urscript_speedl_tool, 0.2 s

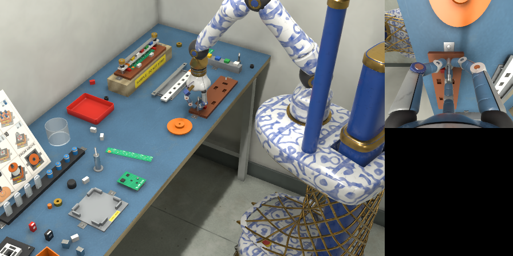R 26 1235 1611, 0 100 -1, -51 1 86, 12, tips 0 -14 146, 13 6 146, -13 7 146. Base. Camera 1275, 0 64 77, 100 0 0

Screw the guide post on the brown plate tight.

speedl(in_tool([0.000, 0.004, 0.000, -0.02, -0.02, 2.17]), a=5)
rq_move(255)
set_thumb([0.000, 0.000, 0.000])
set_index([0.000, 0.000, 0.000])
set_middle([0.000, 0.000, 0.000])
set_base([0.000, 0.000, 0.00])
